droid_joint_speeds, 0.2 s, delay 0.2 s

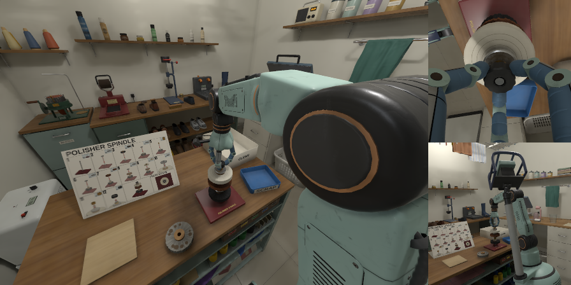R joints 13 2 93 3 74 31, 414 -84 235, 0 1 -100, 72 -70 -1, 28, tips 0 -22 146, 19 10 146, -20 11 146. Torso joints 162. Base. Camera 57 164 613, 72 -44 -54, -52 -85 0

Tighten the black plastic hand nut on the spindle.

[-0.01, 0.00, 0.00, -0.02, -0.01, 2.12, 0.83, 0.000, 0.000, 0.000, 0.000, 0.000, 0.000, 0.000, 0.000, 0.000, 0.000, 0.000, 0.000, 0.00]
